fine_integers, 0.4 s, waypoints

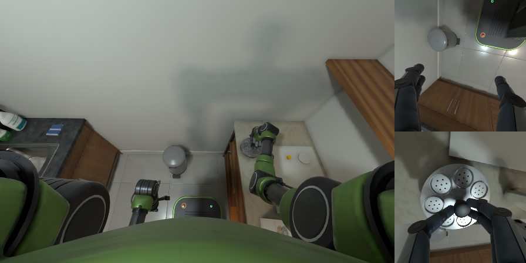R 529 -387 900, -20 -4 -98, -95 -23 21, 20, tips 0 -18 144, 12 19 146, -12 19 146. L 173 231 953, 27 9 -96, -96 -6 -28, 126, tips 0 75 145, 12 -74 147, -12 -74 147. Base. Camera 98 1 1821, 50 1 -87, 3 -100 0
52949,-38717,90037,23371,-18412,-2015,1974,0,-1780,14418,1151,1899,14595,-1152,1909,14629,17266,23127,95267,-21123,19535,-2058,12610,0,7516,14544,1151,-7404,14656,-1152,-7403,14656,0,0,0

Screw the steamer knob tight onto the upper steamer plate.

53093,-38774,89864,19923,-22486,-2187,489,0,577,13247,1151,-34,13842,-1152,-231,13783,17284,23104,95271,-21156,19494,-2019,12610,0,7519,14542,1151,-7410,14652,-1151,-7410,14652,1,1,0
